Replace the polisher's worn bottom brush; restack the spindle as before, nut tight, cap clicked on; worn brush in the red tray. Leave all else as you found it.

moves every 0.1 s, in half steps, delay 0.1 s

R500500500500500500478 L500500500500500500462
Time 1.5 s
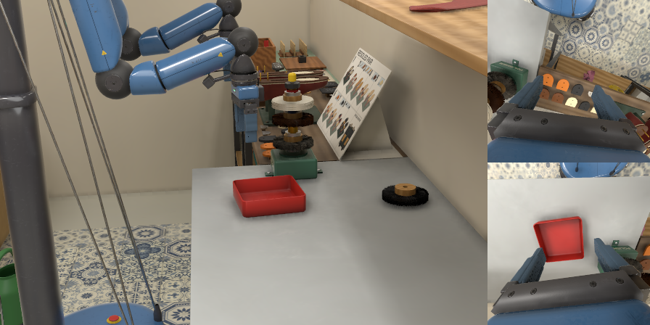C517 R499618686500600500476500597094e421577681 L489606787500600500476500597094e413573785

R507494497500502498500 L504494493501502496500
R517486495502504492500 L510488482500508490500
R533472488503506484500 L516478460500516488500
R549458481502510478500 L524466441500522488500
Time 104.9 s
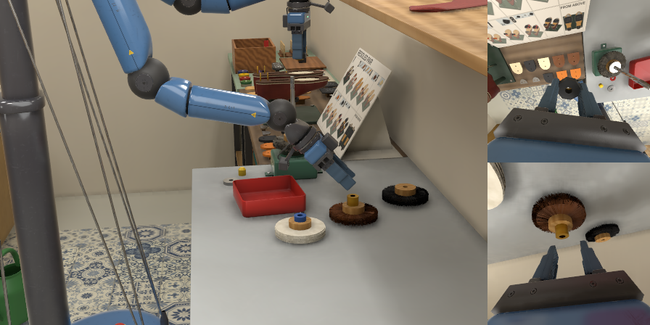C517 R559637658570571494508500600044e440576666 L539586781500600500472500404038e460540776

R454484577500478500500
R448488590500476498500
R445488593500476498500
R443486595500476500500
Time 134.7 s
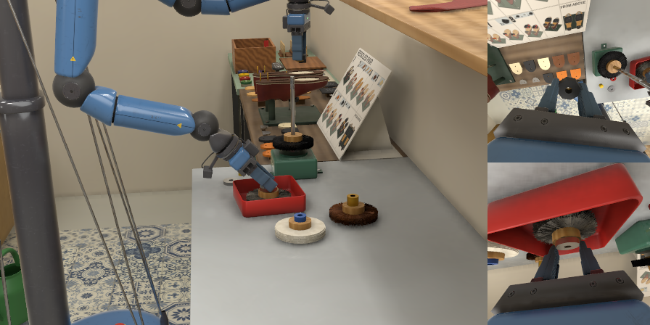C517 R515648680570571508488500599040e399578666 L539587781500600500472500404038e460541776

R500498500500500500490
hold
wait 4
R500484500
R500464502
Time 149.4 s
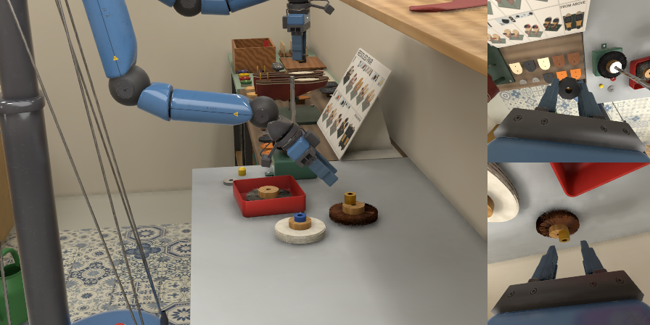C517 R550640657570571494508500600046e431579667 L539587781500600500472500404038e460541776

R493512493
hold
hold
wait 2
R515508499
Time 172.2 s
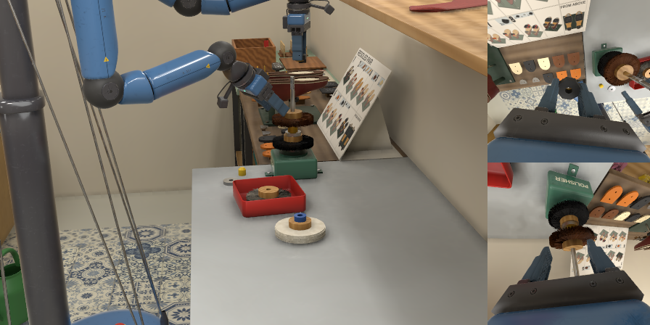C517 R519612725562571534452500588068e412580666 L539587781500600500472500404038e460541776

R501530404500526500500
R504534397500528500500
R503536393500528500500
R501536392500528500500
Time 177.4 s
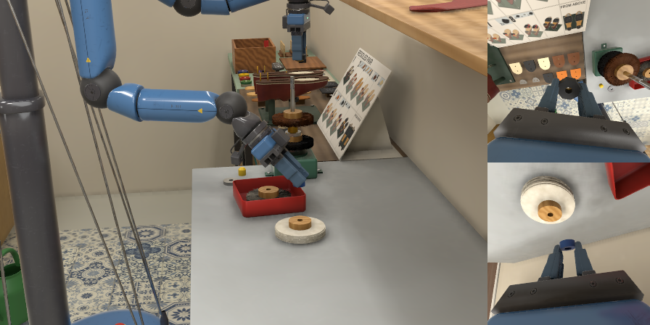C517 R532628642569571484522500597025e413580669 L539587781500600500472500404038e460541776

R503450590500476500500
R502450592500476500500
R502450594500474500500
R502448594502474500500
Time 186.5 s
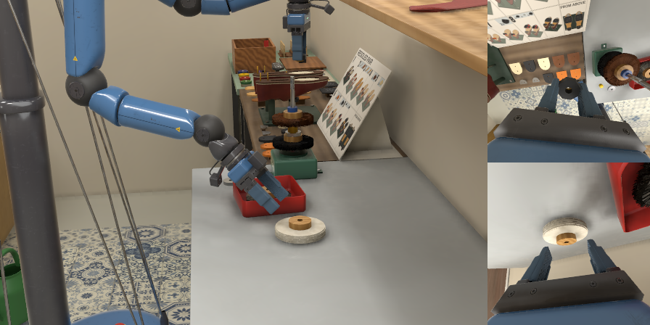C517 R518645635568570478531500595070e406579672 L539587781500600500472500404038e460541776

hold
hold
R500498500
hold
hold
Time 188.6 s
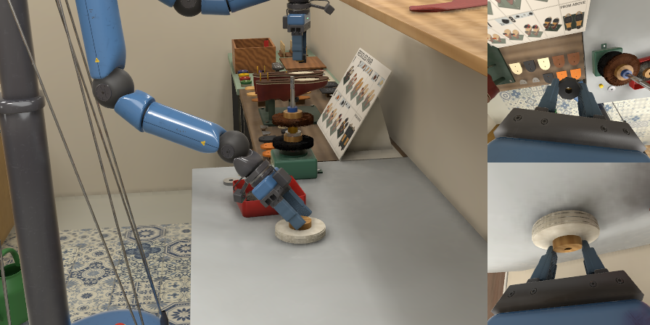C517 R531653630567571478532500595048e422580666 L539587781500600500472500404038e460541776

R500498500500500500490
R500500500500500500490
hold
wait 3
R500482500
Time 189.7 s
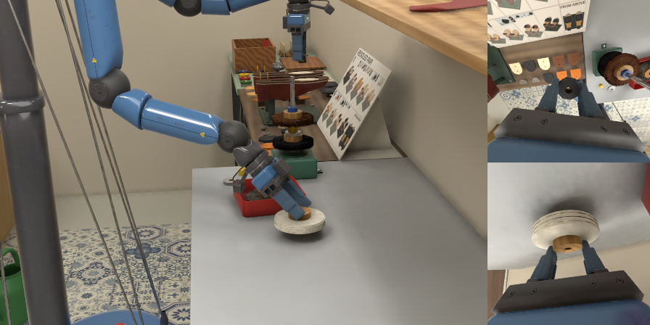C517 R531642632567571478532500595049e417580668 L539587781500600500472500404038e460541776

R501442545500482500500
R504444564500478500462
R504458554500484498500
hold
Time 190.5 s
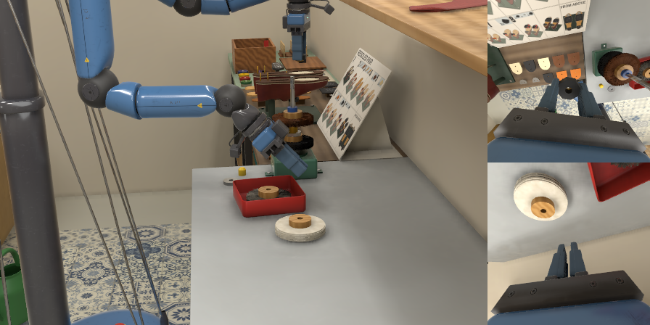C517 R532628644570571487518500598000e413580669 L539587781500600500472500404038e460541776

R498500500500500500540
R493508496500502500540
R484520491500504500540
R471536484500506500540
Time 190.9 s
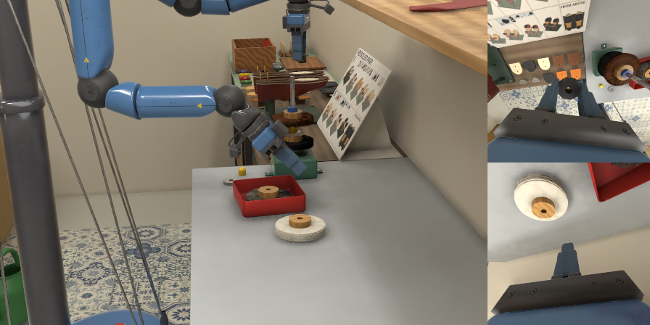C517 R531629644570571487519500598000e412580669 L539587781500600500472500404038e460541776

R460548478500510500540
R454556473500512500540
R456552473500512500540
R467540481500508500532
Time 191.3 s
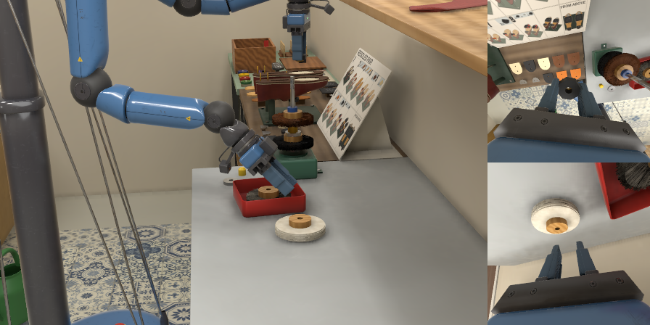C517 R522640639568571482526500596045e407579671 L539587781500600500472500404038e460541776

R480524490500504500500
R489512494
hold
hold
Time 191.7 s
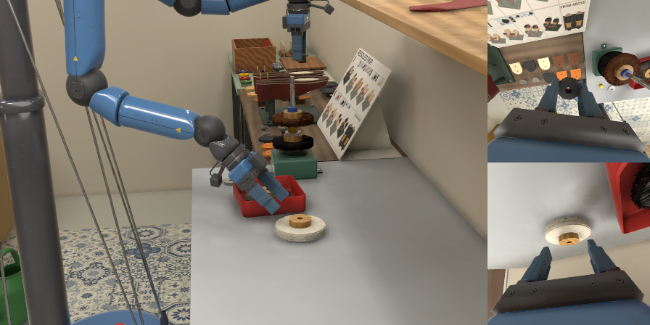C517 R518645636568571480529499596070e406579672 L539587781500600500472500404038e460541776

hold
hold
R515506497
R530516492
R545528487
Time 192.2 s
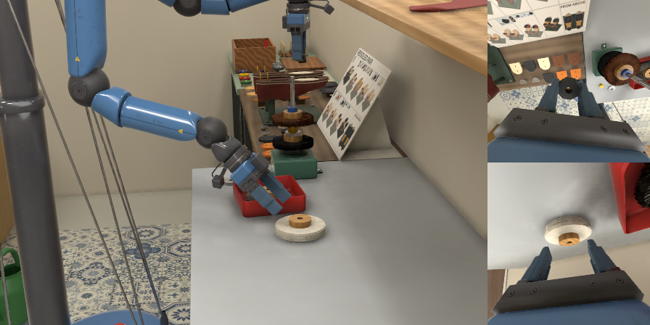C517 R521646636568571480529500596070e409580670 L539587781500600500472500404038e460541776

R556534485
R547528487
R528516491
R511506496
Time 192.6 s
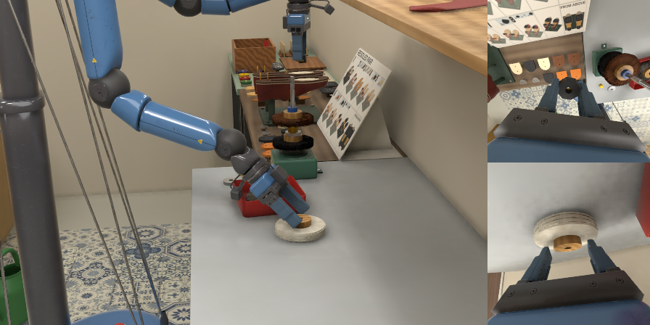C517 R531653633568571480529500596070e421580667 L540587781500600500472500404038e460541776

hold
hold
hold
R500500500500502500460
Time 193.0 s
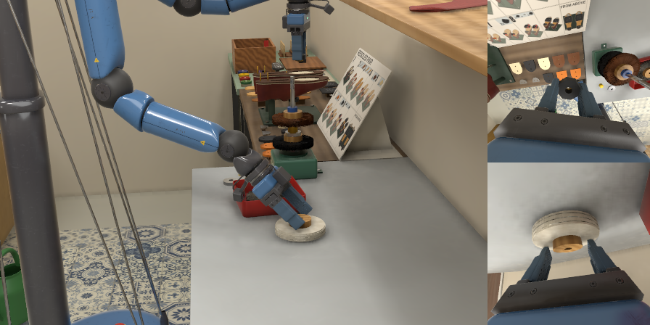C517 R531653633568571480529500596070e422580667 L539587781500600500472500404038e460541776

R500500500500502500460
R500500500500500500460
hold
R498498500
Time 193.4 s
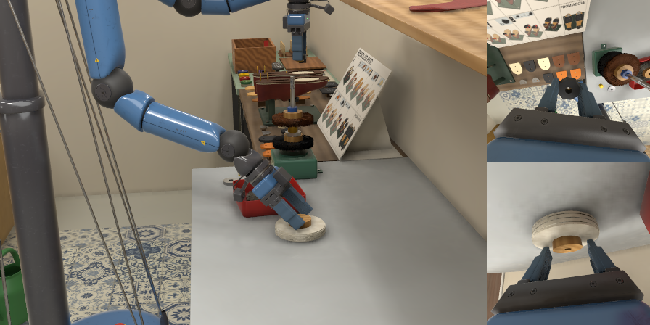C517 R532653633568571479530500595054e422580667 L539587781500600500472500404038e460541776

R498498500500500500460
R500498500500500500490
R500498500500500500490
R500498500500500500490
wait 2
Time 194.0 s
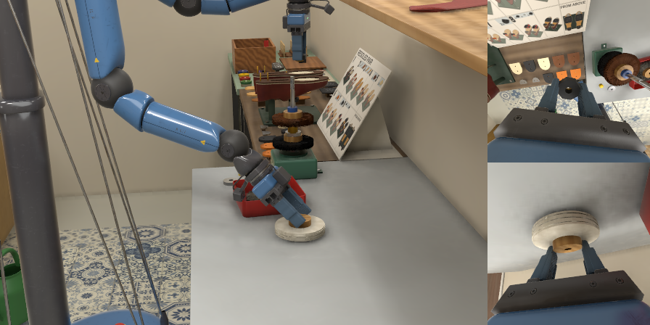C517 R531653633568571479530500595048e421580667 L539587781500600500472500404038e460541776

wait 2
R500484500
R500464502
R500438510
R500420520500498500500
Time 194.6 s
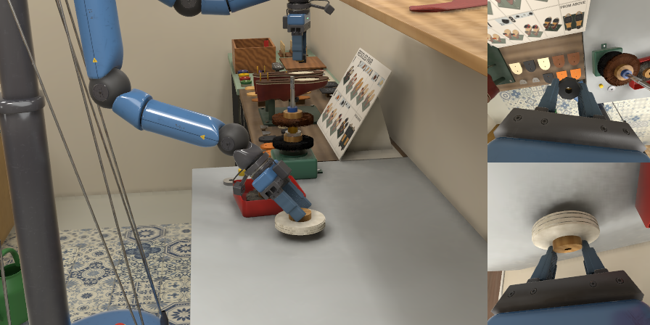C517 R532645633567571479530500595048e419580668 L539587781500600500472500404038e460541776

R500424533500492500500
R499438547500484500500
R502442564500478500500
R503438578500474498500
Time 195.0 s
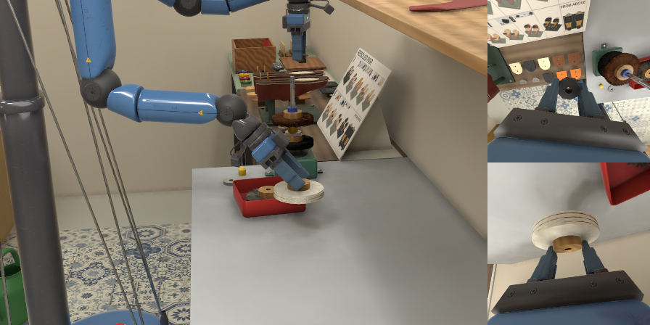C517 R532630644569571487519500598048e413580669 L539587781500600500472500404038e460541776

R502436584500474498500
R501436588500474500500
R501436588500474500500
R501434588500474500500
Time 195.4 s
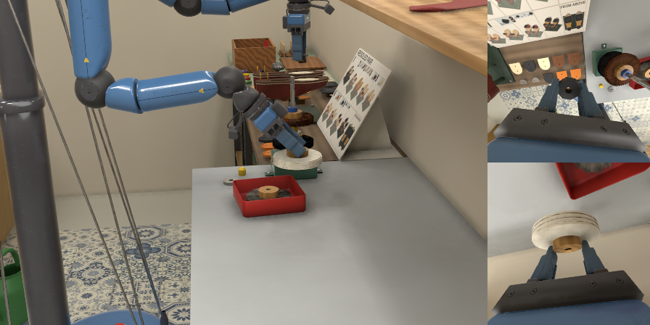C517 R532615663571571500500500600048e411580669 L539587781500600500472500404038e460541776

R501434588500474500500
R503434588502474500500
R503434588502474500500
R501436586500474500500
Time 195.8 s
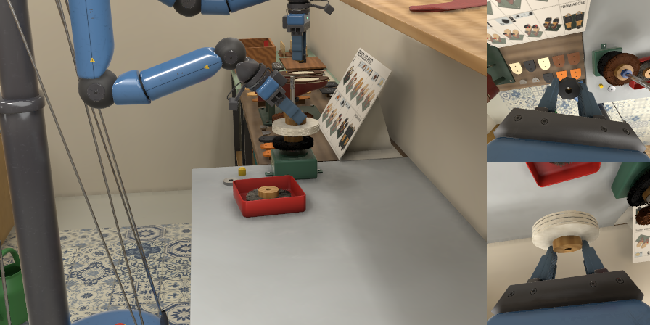C517 R533601682569571514480500598048e415580668 L539587781500600500472500404038e460541776

R501436588500474500500
R501434588502474500500
R501434588502474498500
R499436586500474498500
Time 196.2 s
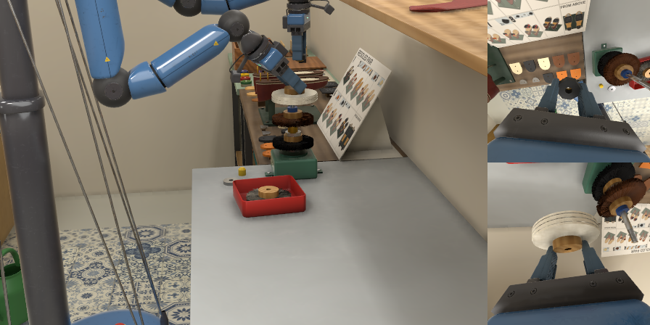C517 R533587702565571527462500592048e424579670 L539587781500600500472500404038e460541776

R498446581500476500500
R499462579500482500500
R501476588500490500500
R501486596
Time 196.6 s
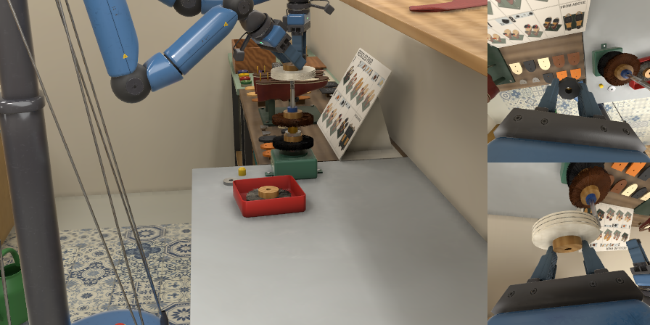C517 R533578721561571535449500586048e434578675 L539587781500600500472500404038e460541776

R500496592
R499506577
R499516547
R498522518
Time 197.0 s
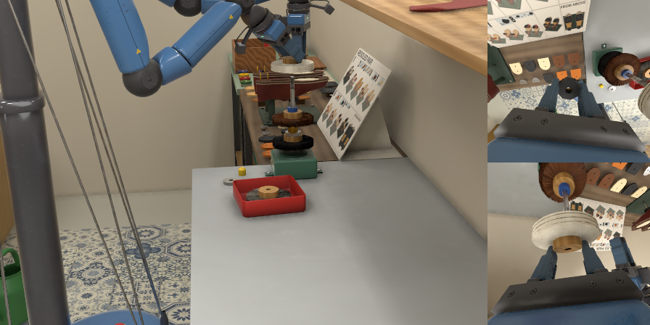C517 R534579737561571535449501586048e438576681 L539587781500600500472500404038e460541776

R499514504
hold
hold
hold
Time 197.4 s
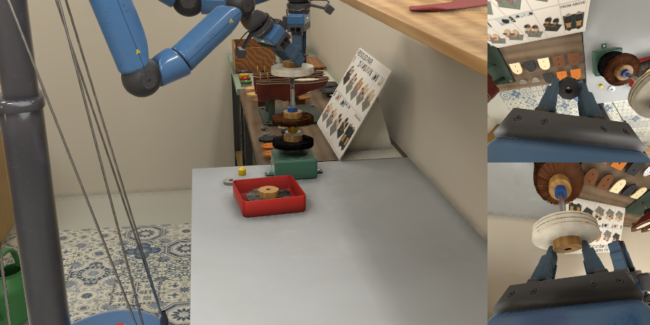C517 R534581738561571536449500586048e437577681 L539587781500600500472500404038e460541776

R500500500
R498504500
R498508498
R498508498
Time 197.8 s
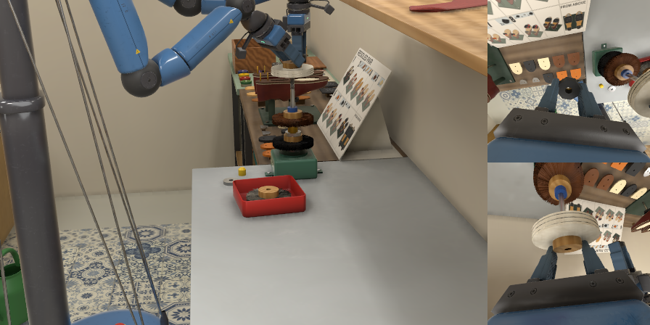C517 R534582738561571536449500586048e437577680 L539587781500600500472500404038e460541776

R498508500
R498508500
R500506500
R500504500
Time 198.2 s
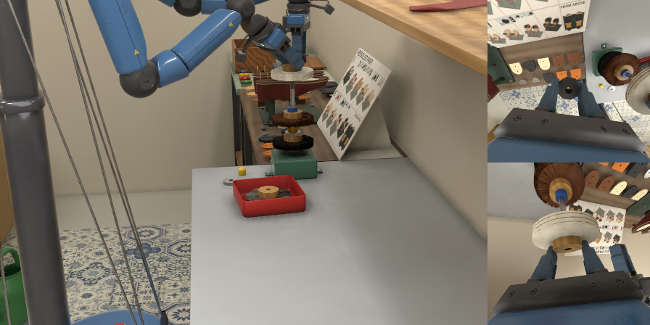C517 R534584738561571536449500586048e436577680 L539587781500600500472500404038e460541776

hold
hold
hold
R500510500
R502524502
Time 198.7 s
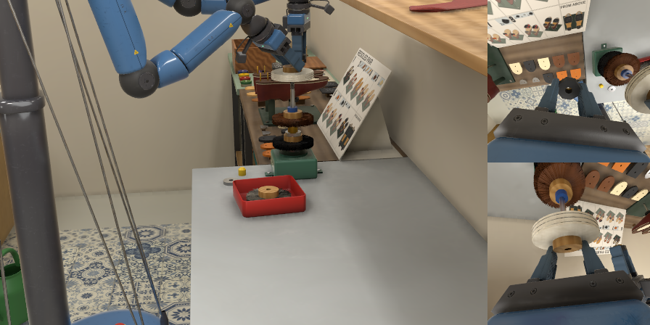C517 R534584738561571536449500586048e436577680 L539587781500600500472500404038e460541776

R502528502
R502522502
R502518500
R502514500
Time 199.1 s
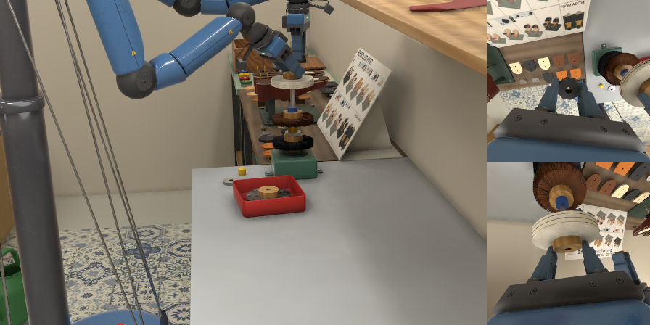C517 R534590738561571536449500586048e434577679 L539587781500600500472500404038e460541776

R498508500
R496502497
R495500497
R495498497
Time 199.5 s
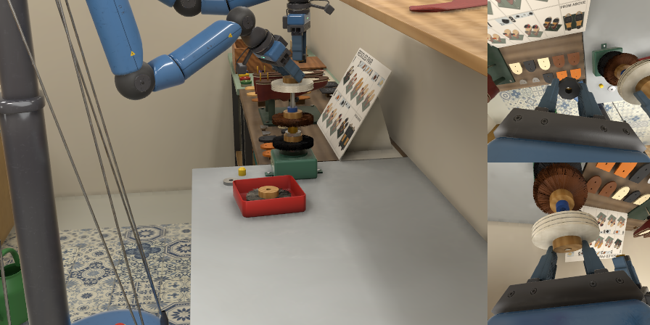C517 R534592738561571536449500586048e433578678 L539587781500600500472500404038e460541776

R496502499
R498506500
hold
hold
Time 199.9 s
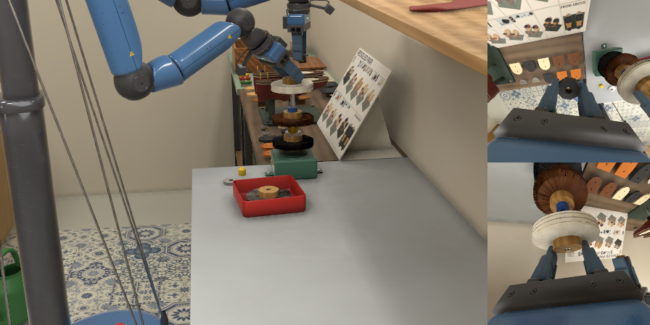C517 R533593738561571536449500586048e433578678 L539587781500600500472500404038e460541776

hold
R500512500
R500526500
R500538500
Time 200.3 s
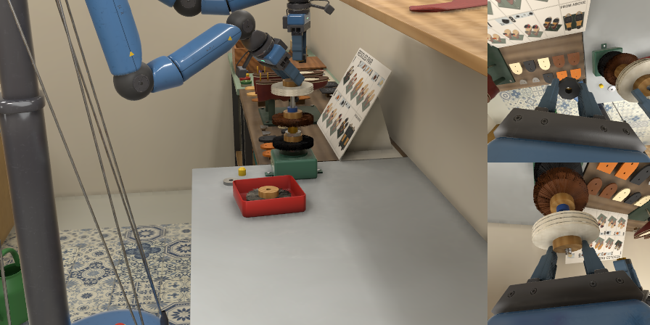C517 R534596738561571536449500586048e432578678 L539587781500600500472500404038e460541776

R500546500
R498538500
R498522500
R500510500
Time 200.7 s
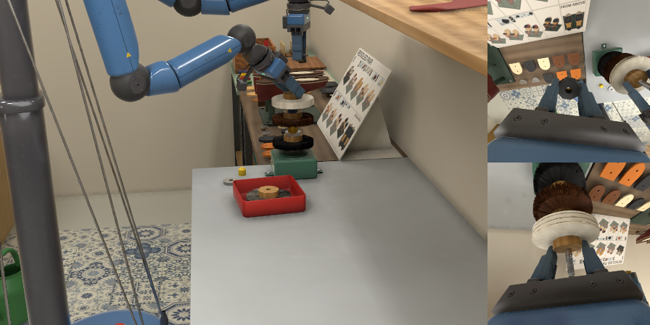C517 R534604738561571536449500586048e430578677 L539587781500600500472500404038e460541776

R500502500
hold
hold
R500500500500500500520
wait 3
